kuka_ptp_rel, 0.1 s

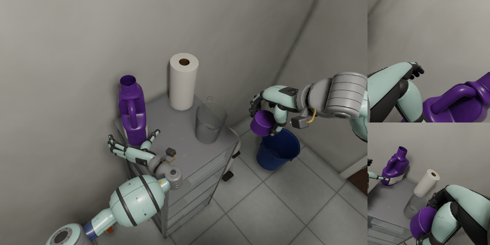R joints 110 16 -74 98 83 -85 51, 492 72 357, 0 0 -100, 83 55 0, 51, tips 15 11 125, 24 77 126, 6 76 126, -10 44 55. L joints 26 58 -45 123 -25 -107 173, 534 444 143, 93 32 -16, 33 -95 1, 96, tips 15 33 110, 21 -125 111, 4 -127 112, -12 -127 108. Torso joints 419. Camera 102 260 838, 59 2 -81, 13 -99 6

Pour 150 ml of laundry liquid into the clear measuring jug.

R: GRIP(36.4)
L: PTP_REL {A1 -0.40, A2 -0.54, A3 1.19, A4 -0.74, A5 -0.17, A6 1.14, A7 -0.80}
L: SET_thumb({thumb_x 0.5, thumb_y -1.5, thumb_z 1.1})
L: SET_index({index_x 0.0, index_y 1.0, index_z 1.1})
L: SET_middle({middle_x 0.2, middle_y 1.3, middle_z 1.2})
L: SET_ring({ring_x 0.0, ring_y 1.0, ring_z 0.5})
